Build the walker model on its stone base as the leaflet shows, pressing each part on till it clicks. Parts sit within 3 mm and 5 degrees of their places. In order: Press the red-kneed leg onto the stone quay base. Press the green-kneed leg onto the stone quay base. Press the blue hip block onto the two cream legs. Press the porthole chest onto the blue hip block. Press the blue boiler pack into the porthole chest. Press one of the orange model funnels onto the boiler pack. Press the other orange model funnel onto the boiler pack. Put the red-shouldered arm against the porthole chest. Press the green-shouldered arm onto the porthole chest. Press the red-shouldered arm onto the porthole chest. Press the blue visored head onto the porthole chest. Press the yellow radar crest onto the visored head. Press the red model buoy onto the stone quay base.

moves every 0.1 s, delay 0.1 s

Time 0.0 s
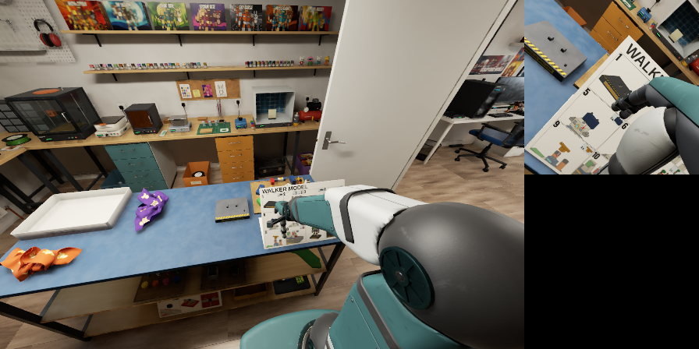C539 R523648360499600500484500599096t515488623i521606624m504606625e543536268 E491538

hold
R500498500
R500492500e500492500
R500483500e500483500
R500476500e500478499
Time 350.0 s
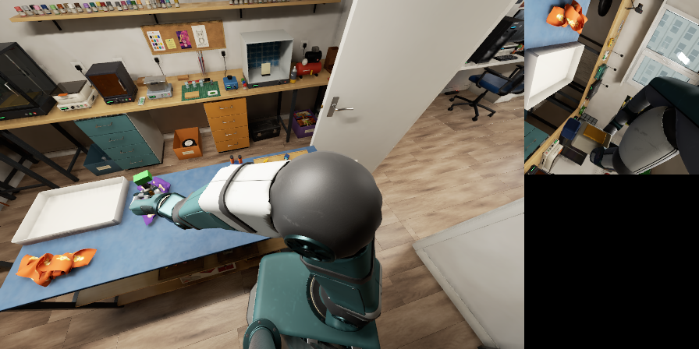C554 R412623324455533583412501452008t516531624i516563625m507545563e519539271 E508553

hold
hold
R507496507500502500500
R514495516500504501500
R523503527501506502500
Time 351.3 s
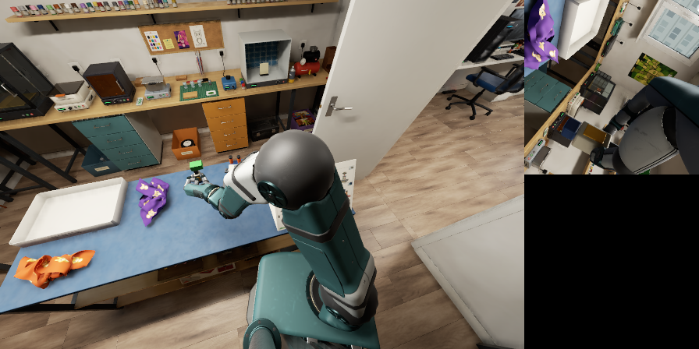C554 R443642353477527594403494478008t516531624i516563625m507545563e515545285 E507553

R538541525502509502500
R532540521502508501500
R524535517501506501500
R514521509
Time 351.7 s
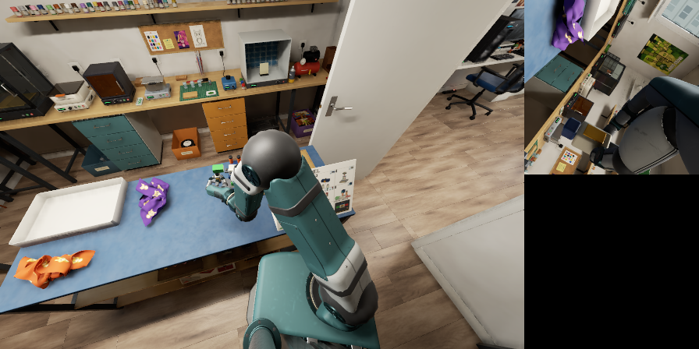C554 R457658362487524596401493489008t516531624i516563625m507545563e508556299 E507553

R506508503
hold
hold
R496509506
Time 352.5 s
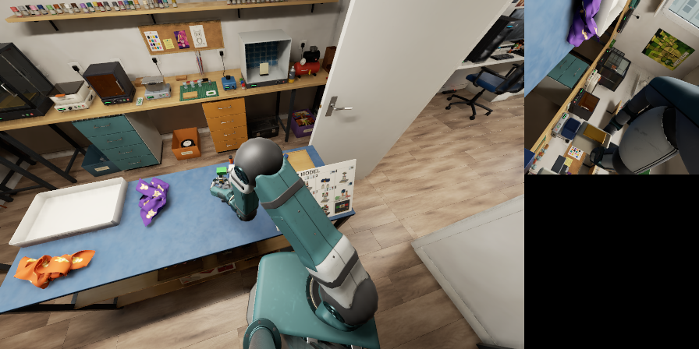C554 R455671369490524597401492491008t516531624i516563625m507545563e503568308 E507553

R493526525500502500500
R497518523500503500500
R500510519
R501504511
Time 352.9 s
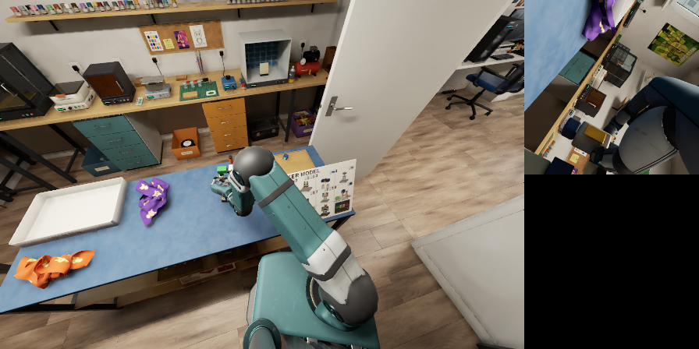C554 R453680379493524597400492495008t516531624i516563625m507545563e500580314 E507553

R501501503500501500500
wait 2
R500499500
R500499500500500500500
hold
R499499499
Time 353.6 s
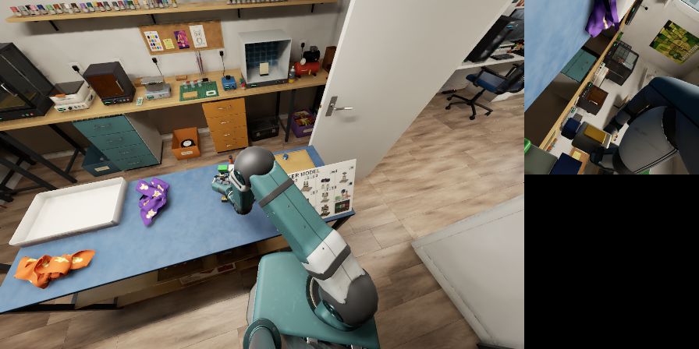C554 R453681381494524597400492495008t516531624i516563625m507545563e500581316 E507553

hold
R500499500
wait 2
R501501502499500499500
R502502504498501499500
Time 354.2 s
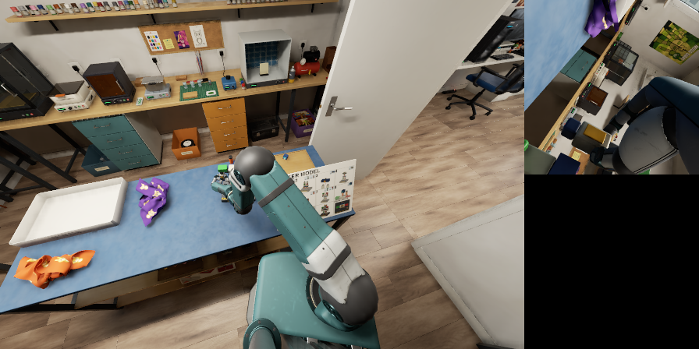C554 R453681381494524597400492495008t516531624i516563625m507545563e500581315 E507553

R502501505
R502500505500501500500
R501501504
R501501502
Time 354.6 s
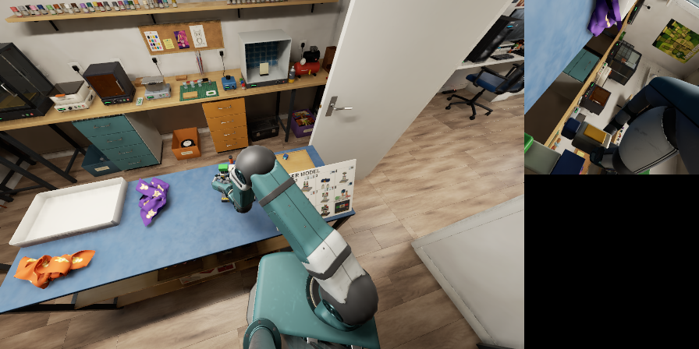C554 R454681383495525597400493497008t516531624i516563625m507545563e501581316 E507553

R501501500
R501501500
R500502500
R500503500
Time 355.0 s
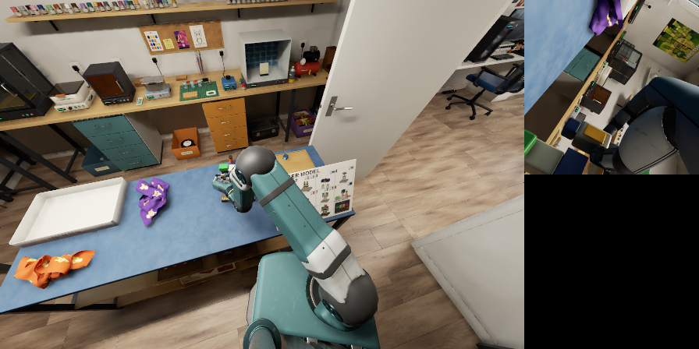C554 R454682383495525597400493497008t516531624i516563625m507545563e501582316 E507553

R500504500
R501504500
hold
hold
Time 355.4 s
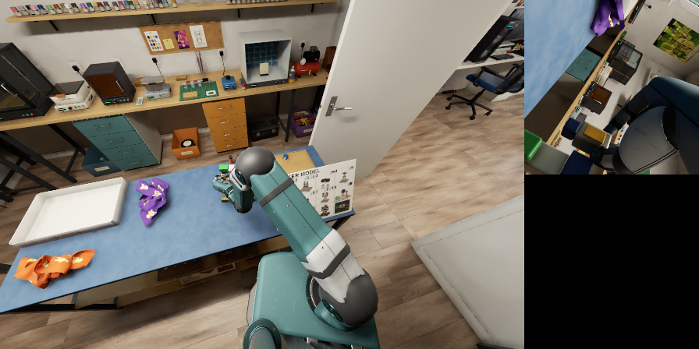C554 R454683384495525597400493497008t516531624i516563625m507545563e501583317 E507553

hold
R500501499498500499500t501506499i501494499
R500501499497500499500t500499500i500499500
Rt500497500i500502500
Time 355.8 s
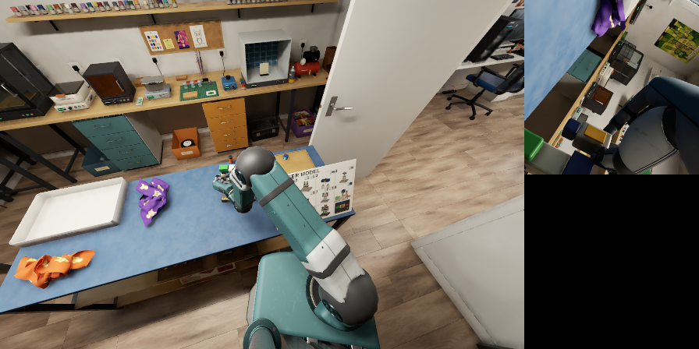C554 R454684384495527596400494497008t515531624i516564626m507545563e501583317 E507553

Rt500495500i500504500
R500500499
hold
Rt501495501i500500499
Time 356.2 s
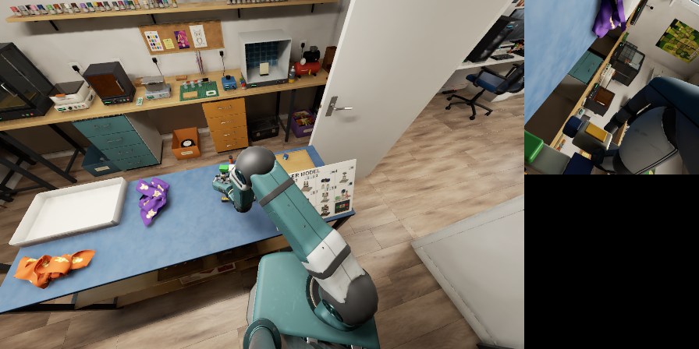C554 R454684383495528596400494497011t514530624i516568626m507545563e501582316 E507553

Rt502494501
R501499499
R501492492500499500500t502493500
R502482485498499500500
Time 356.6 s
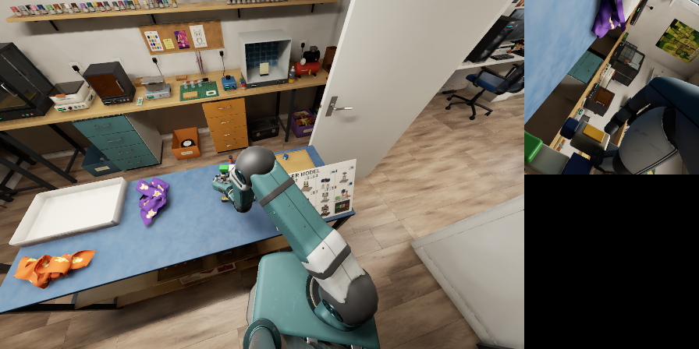C554 R454683383495528596400494497013t515529624i516567625m507545563e501582316 E507553

R502467485493500502500t501495500m500500501
R502458488486502505500t500504500i500498500m499499511
R502459494480505507500t499505500
R502465499476508508500
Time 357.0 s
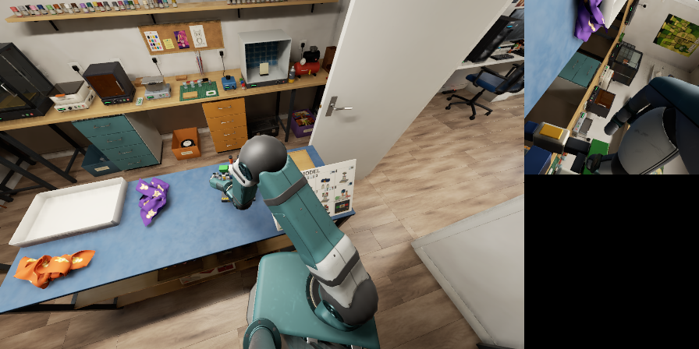C554 R455670377495540591401489499016t516524624i516567625m506544569e505568310 E507553

R502470504474510509500t499504500i499497501m500500503
R503475506474512509500t500504500
R503479508475513508500t500504500i500496500
R503482509476514508500t500504500i501494500
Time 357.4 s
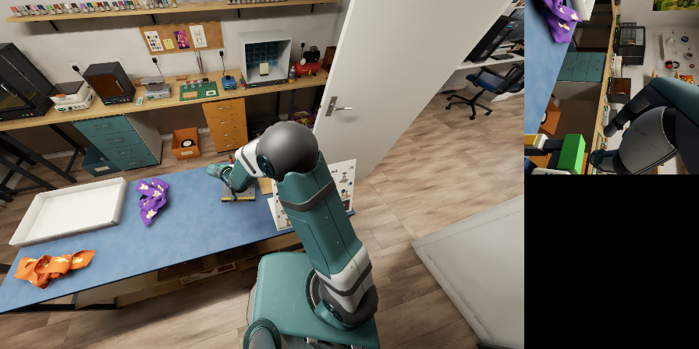C554 R456660378500570571404480520009t515530624i515564626m506544574e515553301 E507553

R503486511477515507500t500504500i501494500
R504489511477516507500t500504500i501495500
R504491511478517507500t500504500i501494500
R504494511478518507500t500504500i501494500
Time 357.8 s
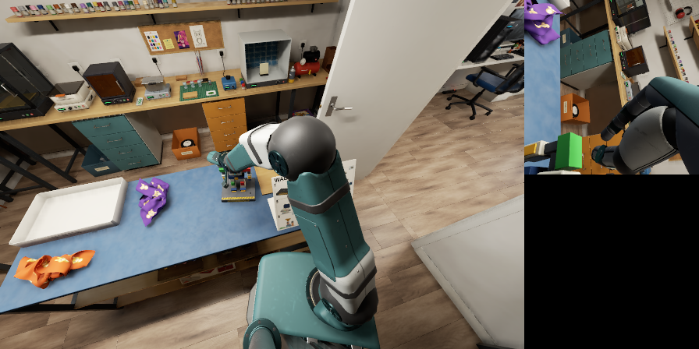C554 R457655381505590543414482547001t515534624i516558626m506544574e519549298 E507553

R504497512479518506500t500504500i500494500
R504500512480519505500t500504500i500495499
R504504512482518505500t500504500
R504509510485516504500t499504500
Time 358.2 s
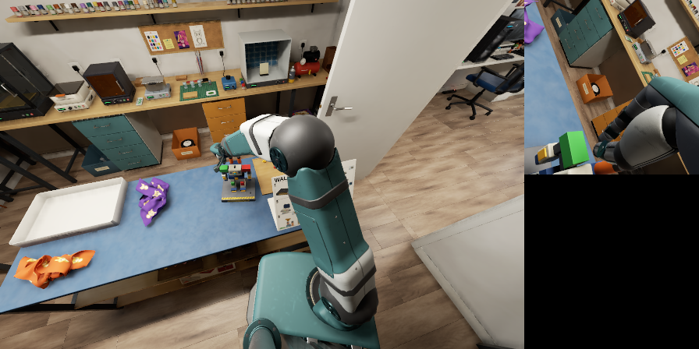C554 R459654384504599513431493572000t515539624i517552626m506544574e520550301 E507553

R503516508490511502500t500501500
R503520506495507501500t500504499i501495499m500500499
R502514503498503501500i501494498m500500497
hold
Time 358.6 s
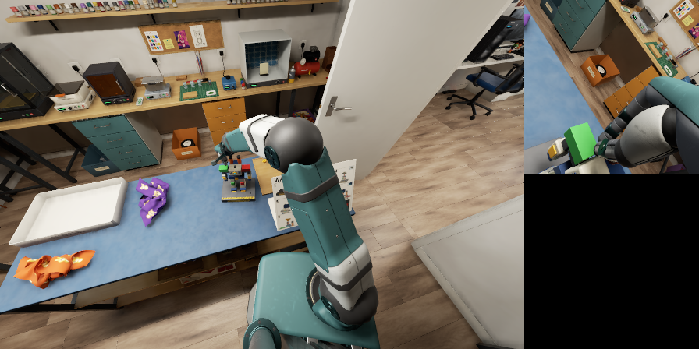C554 R460661387502600500442501582000t515540625i517552626m506544574e518555306 E507553

Rm500500497
Rm500500497
hold
Rm500500498
R500503500
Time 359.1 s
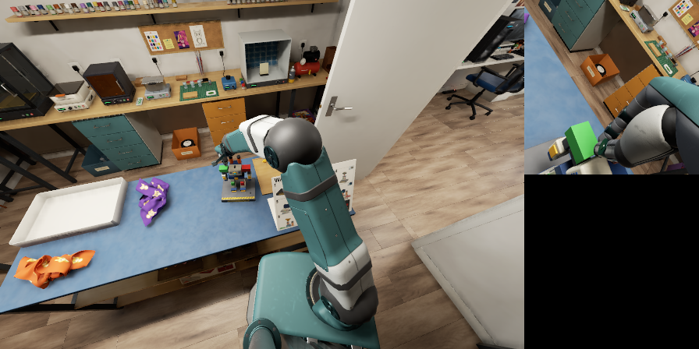C554 R460662387502600500443501582000t515540625i517551625m506544569e518556307 E507553

R500509500i501496499
R500513500
R500512500
R500509500t500504498
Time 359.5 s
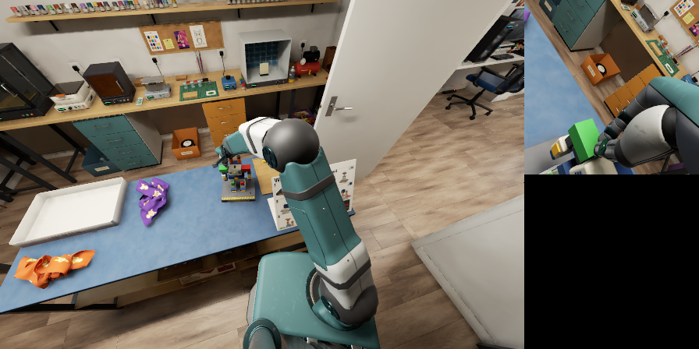C554 R460665387502600500442501582000t515540625i517551626m506544568e517557308 E507553

R500508500
R501510500t501506498i501494498
R500514500t502512496i502488495m500500499
R501516499t502517494i503484493m500501498
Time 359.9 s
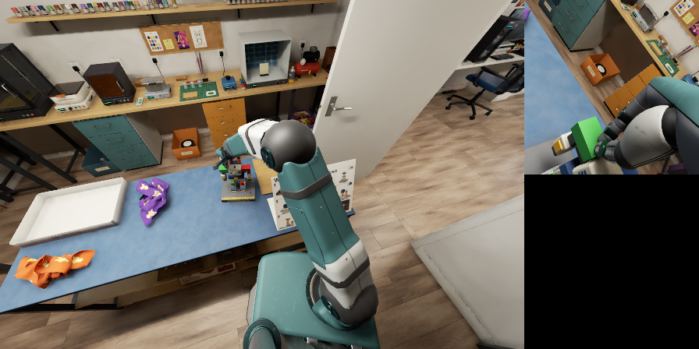C554 R459667388501600501443500582000t515539624i517551625m506544568e516559309 E507553

R500517500m500500497
R500518500m500500497
Rm500500497
hold
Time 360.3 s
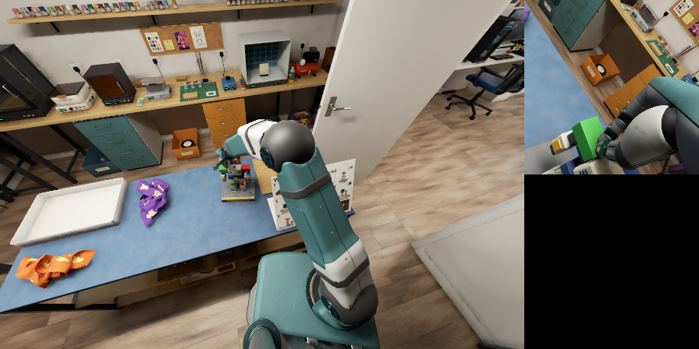C554 R459667388501600501443500582000t514540624i517549625m506544565e515559310 E507553

Rm500501498
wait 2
R501510501
R500502501
R500493501
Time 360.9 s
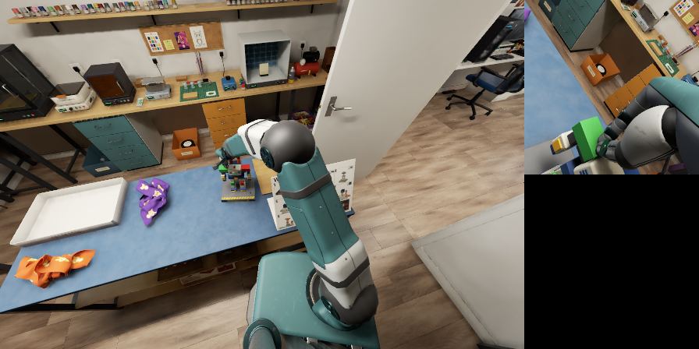C554 R459667388501600500443501582000t514541624i517549625m506545563e516559310 E507553

R501486500
R501486499
hold
hold
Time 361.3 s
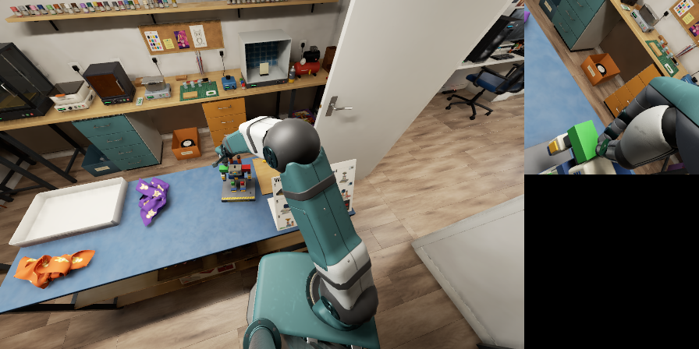C554 R460663387502600500442501582000t514541624i517549625m506545563e518556307 E507553

hold
hold
hold
Rt502508497i501493497m500501498
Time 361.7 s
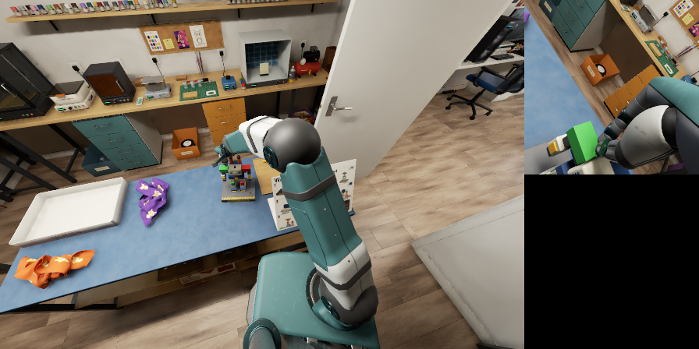C554 R460663387502600500442501582000t514541624i517549625m506545563e518556307 E507553

R501501500t502503499i501498499m500500499
R501501500t502502499m500499502
Rt501502499i501498499m500499504
Rm500499505
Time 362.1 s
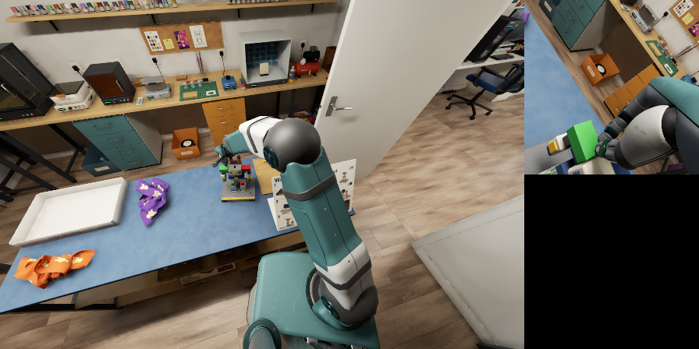C554 R460663387502600500442501582000t514540624i517551625m506545563e518556307 E507553

hold
R502495500500501500500
R506487501499503501500m500500501
R514482501499507503500m500500501
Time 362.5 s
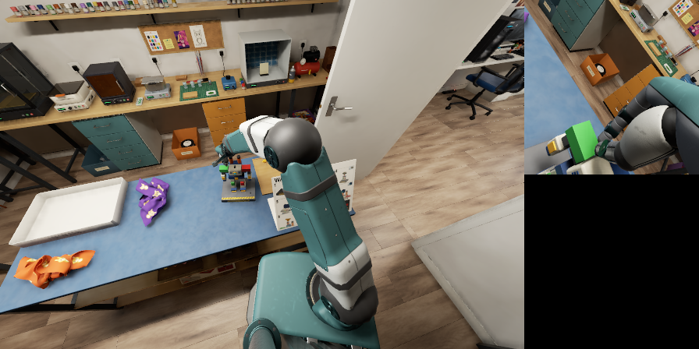C554 R460662387502600500443501582000t514540624i517551625m506544567e518556307 E507553

R523482502498513506500
R530488502496518509500
R533494502495520510500
R533500501496520510500
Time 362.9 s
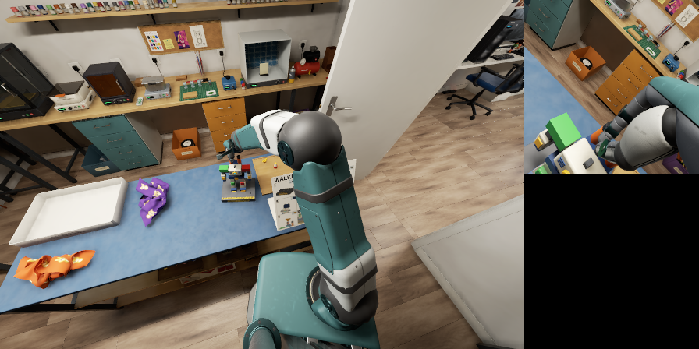C554 R469655388491600496461500592000t514540624i517551625m506544568e523551304 E507553

R531506500497518509500
R525512500497514507500
R518517501498509504500
R510516501499504502500
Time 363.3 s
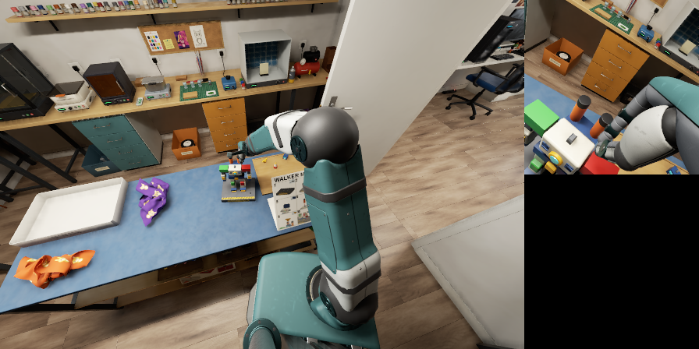C554 R480658388478598495483501599000t514540624i517551625m506544568e528548303 E507553

R505509500
hold
R501500500500500500500
hold
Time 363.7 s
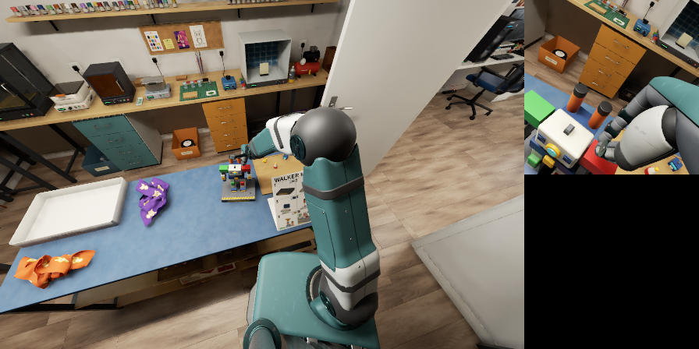C554 R482662387477597496486501599000t514540624i517551625m506544568e529550305 E507553

R500503500
R500508500
R501512500
R500512501
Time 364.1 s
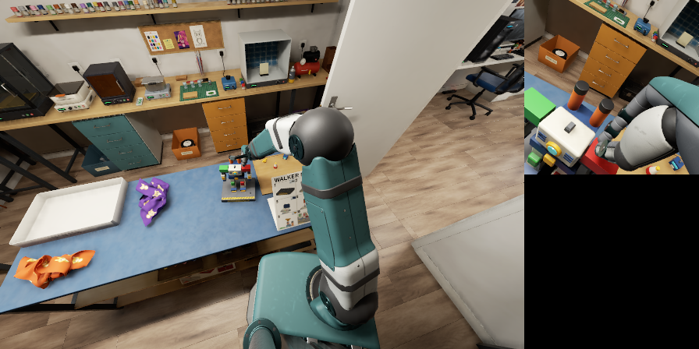C554 R482664388477597496486501599000t514540624i517551625m506544568e528550306 E507553

R500510500
R500508500
R501510499t501505498i501495498m500500501
R500514500t502510496i502489496m500500499
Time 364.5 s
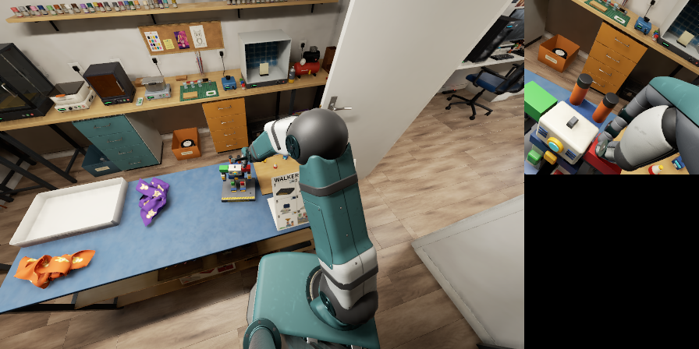C554 R482667388477597496486501599000t515540623i517551625m506544568e527552308 E507553

R500516500t502514495i503485494m500500498
R500517500i501486494m500500497
Ri498487494m500500497
R499517502t501513496i494491496
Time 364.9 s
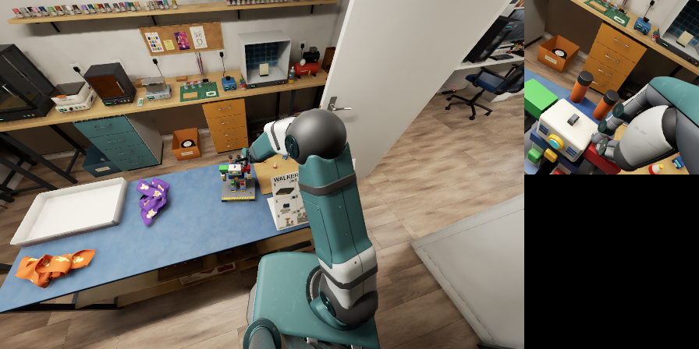C554 R481667389477597496486500599000t515542622i523548624m506544566e527553310 E507553

Ri499487494m500501498
Rm500501498
Rt503514496i501485494
hold
R500518501
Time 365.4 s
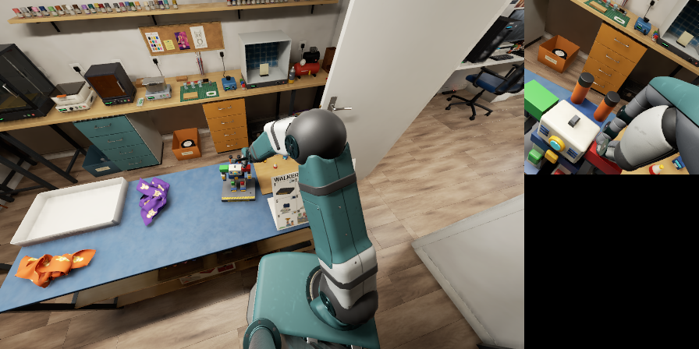C554 R481667389477597496486500599000t514542623i519549625m506545563e527553310 E507553

R500514501i502486494
R500506500t502511497i501492497m500500501
R500497501t502509498i500493497m500500502
R501489501i498494498m500499503
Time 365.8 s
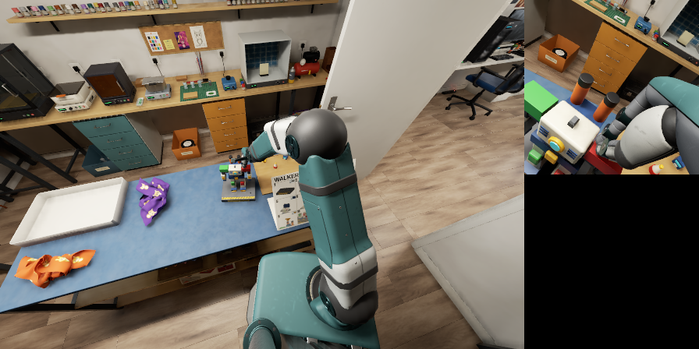C554 R482667388477597496486501599000t514541624i520548625m506545563e527552308 E507553

R501485500t504506499i500498499m500499504
R499490498t505503500i500501501m500499505
Rt504502500i499502501m500499506
Rt504502500i500503501m500500505
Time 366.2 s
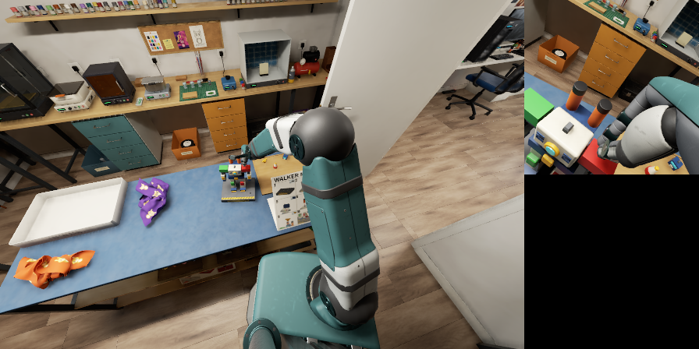C554 R482663388477597496486501599000t511540624i517549625m506544567e528550306 E507553

Rt503503499i501500500m500500504
Rt503505499i501496499m500500501
R502499503501499499500m500500498
R506494511502498497500t503504499m500500497
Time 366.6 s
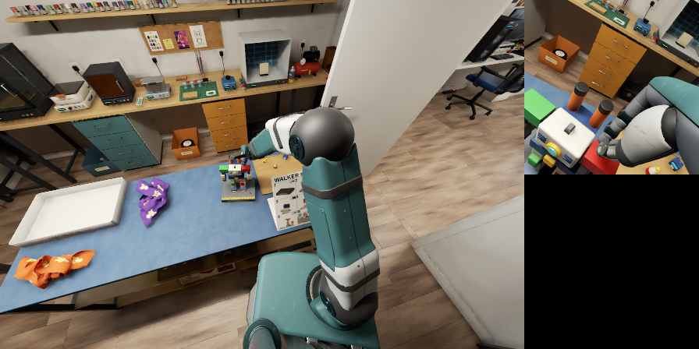C554 R481663388477597496486501599000t512541624i518552626m506543572e528550305 E507553

R512492520503495495500m500500497
R519495529506490490500
R525502536509485485500t503502499i501498499
R529508540510482482500t502494500i499507501m500500502
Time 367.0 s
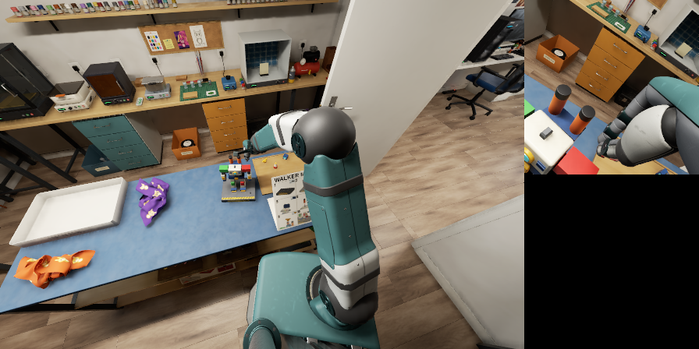C554 R486660395486599499478498597000t512541624i517551626m506543569e530551308 E507553

R533512541511481480500t502481500i498520501m500500504
R536515541510480479500t502476500i498528501m500500505
R537518540510481479500i499525500
R539522538510482479500i499513499
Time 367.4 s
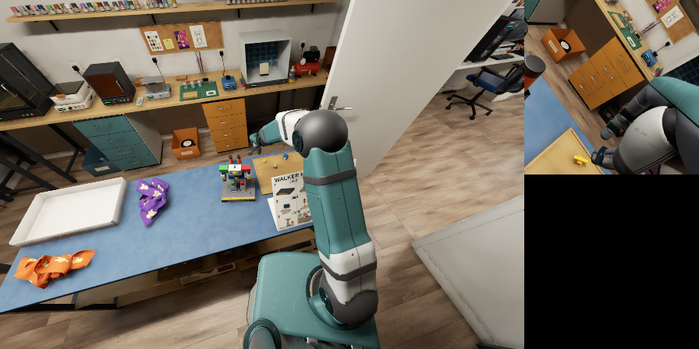C554 R500665413512598513451494587013t514527625i516565627m506543573e532559317 E507553

R541526536509483479500
R542529534508484480500
R541532531507485480500i500499499
R540536528507486481500
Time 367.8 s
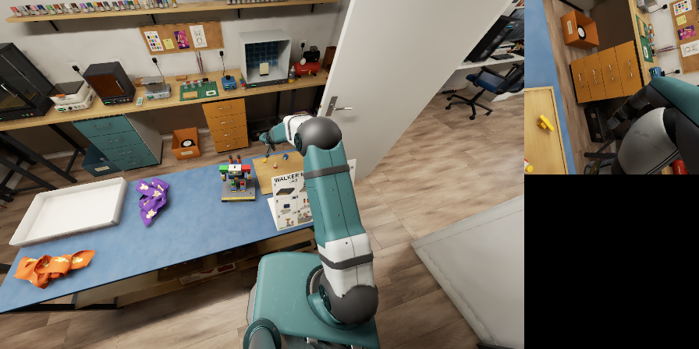C554 R517675429534589530430502572030t515516624i515578626m506543574e536570327 E507553

R538539525506488483500t501501500
R533541520504491487500
R526540516503494491500
R519536511502498495500
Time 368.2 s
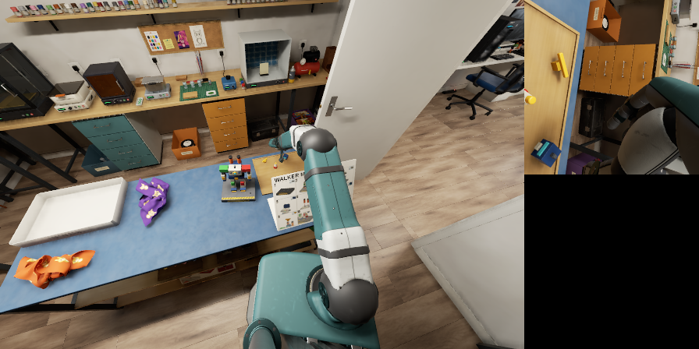C554 R533690440548576544421516559029t515516624i515577625m506543574e541586336 E507553

R511529506
R505516503
hold
hold
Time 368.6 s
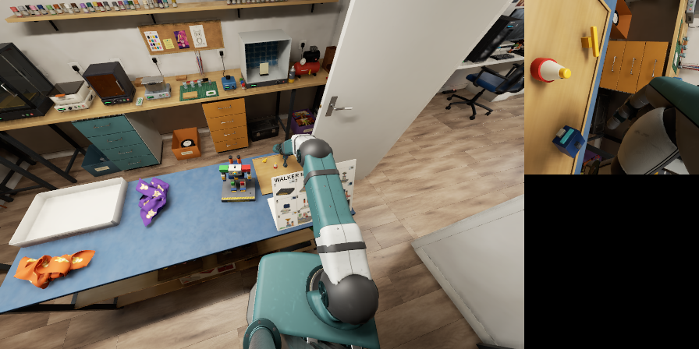C554 R538702443550573545421519558029t515516624i515577625m506543574e543597339 E507553

hold
hold
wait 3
R503509503500501500500
R506519506
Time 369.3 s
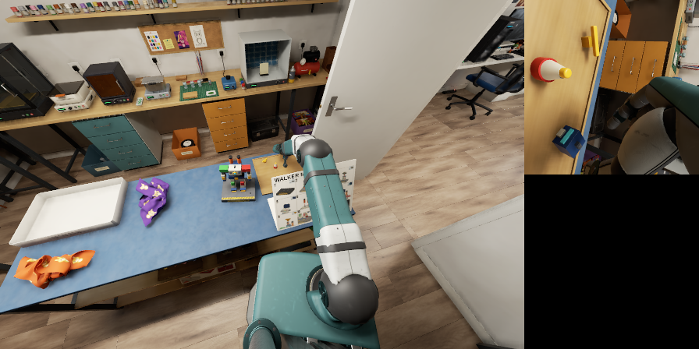C554 R538702443550573546421518558029t515516624i515577625m506543574e543597340 E507553

R508527507500501500500
R508526507500501500500
R507522506500501500500
R505516505
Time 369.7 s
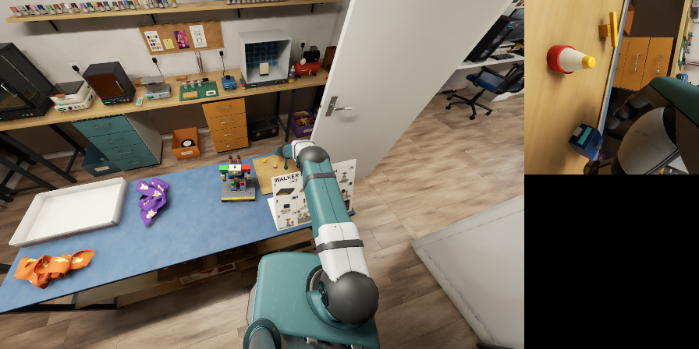C554 R541711446551573544422519559029t515516624i515577625m506543574e544607341 E507553

R503509502
hold
hold
hold
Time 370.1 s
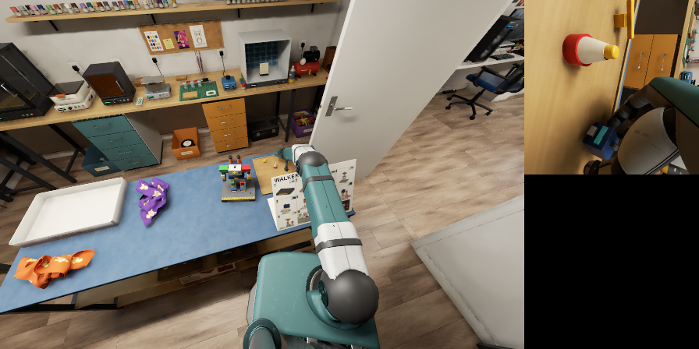C554 R543716447552573544422519560029t515516624i515577625m506543574e545612342 E507553

Rt500505500i500495500
hold
Ri500495500
Rt500504500i500495500
Rt500504500i500495500
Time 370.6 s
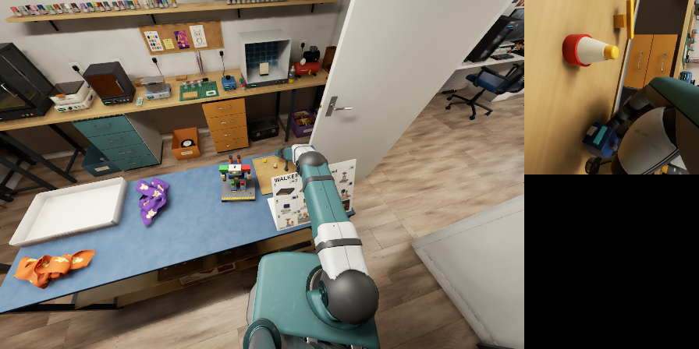C554 R543715447552573544422519560023t515520624i515573625m506543574e545612342 E507553

Ri500495500
Rt500504500i500495500
Rt500504500i500495500
Rt500504500i500499500
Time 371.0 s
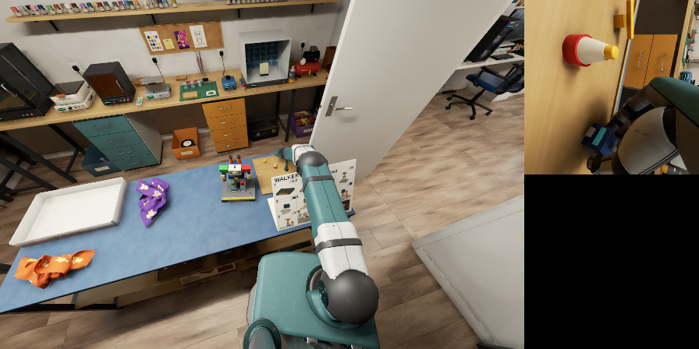C554 R543715447552573544422519560017t516524624i515568625m506543574e545612342 E507553

Rt499500500i500499500
Ri500499499m500500499
hold
Rt500501499m500500498
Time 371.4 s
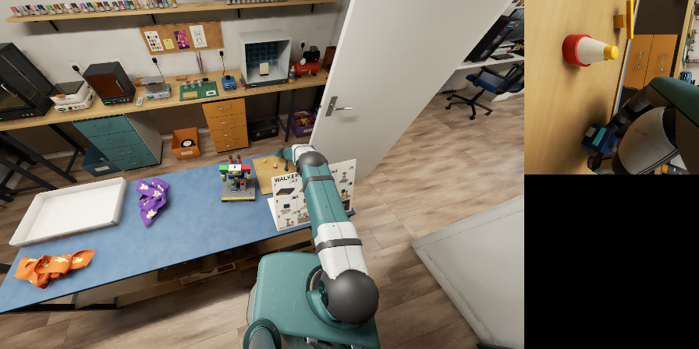C554 R543715447552573544422519560016t515524625i515567626m506543574e545612342 E507553

Rt501503499i500498500
hold
Rt501504500i500496500
Rt500505500i500494499m500500498
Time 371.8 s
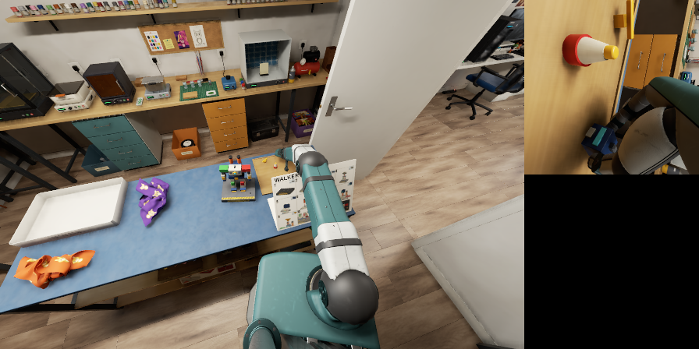C554 R543715447552573544422519560015t515525624i515567625m506543572e545612342 E507553

Rm500500497
R500497500t500506499i501494499m500500497
R500494500i501494499m500500497
R500490500m500500497
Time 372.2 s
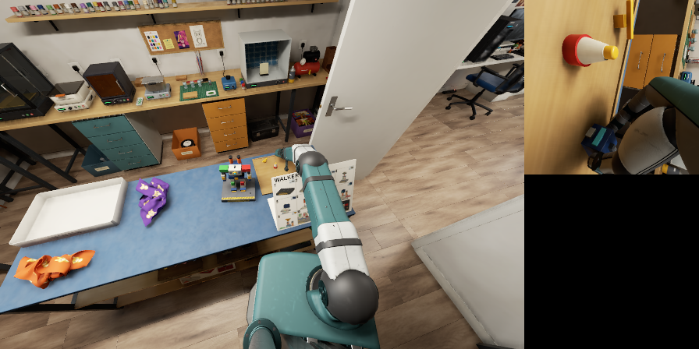C554 R543715447552573544422519560014t515525625i515566626m507544570e545612342 E507553

R500488500
R500485500i501493498
R501486500
R501491500
